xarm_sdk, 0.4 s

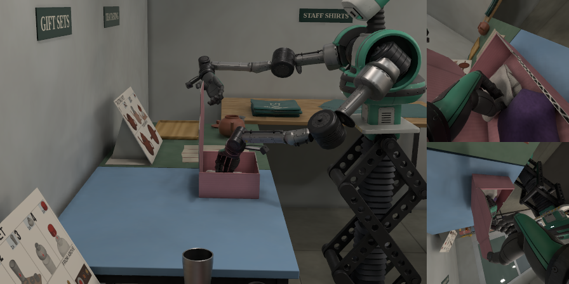R 603 -197 306, 27 96 -2, -66 17 -73, 60, tips 15 9 124, 20 85 125, 4 84 125, -13 85 122, -27 87 109. L 509 -8 31, 24 -13 -96, 0 99 -13, 5, tips 14 -29 125, 20 -49 125, 4 -51 125, -13 -47 121, -28 -49 110. Base. Camera 542 1999 644, 1 -97 -23, -100 -1 2
right.set_servo_cartesian([603.2, -197.0, 306.1, -91.3, 42.9, -16.5])
right.set_gripper_position(530)
right.move_thumb(14.9, 9.5, 124.4)
right.move_index(20.5, 84.7, 125.4)
right.move_middle(4.1, 84.1, 125.4)
right.move_ring(-12.5, 84.9, 121.5)
right.move_little(-27.2, 86.6, 109.4)
left.set_servo_cartesian([509.3, -8.4, 30.6, -172.2, 13.5, -178.2])
left.set_gripper_position(47)
left.move_thumb(13.9, -29.5, 125.2)
left.move_index(20.4, -48.9, 125.2)
left.move_middle(4.1, -50.7, 125.4)
left.move_ring(-12.8, -47.1, 121.2)
left.move_little(-27.6, -48.8, 109.5)
base.move(0.0, 0.0, 0.0)

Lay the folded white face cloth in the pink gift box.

right.set_servo_cartesian([606.0, -173.5, 309.3, -91.3, 42.9, -16.5])
right.set_gripper_position(445)
right.move_thumb(14.9, 14.5, 124.4)
right.move_index(21.3, 79.9, 125.4)
right.move_middle(4.1, 79.5, 125.5)
right.move_ring(-12.5, 78.8, 121.6)
right.move_little(-27.1, 80.1, 109.4)
left.set_servo_cartesian([510.8, -7.6, 24.0, -172.3, 13.4, -178.3])
left.set_gripper_position(0)
left.move_thumb(16.1, -49.3, 119.4)
left.move_index(19.7, -39.2, 121.5)
left.move_middle(4.4, -45.7, 122.9)
left.move_ring(-12.7, -47.8, 121.6)
left.move_little(-27.5, -48.8, 109.5)
base.move(0.0, 0.1, 0.0)
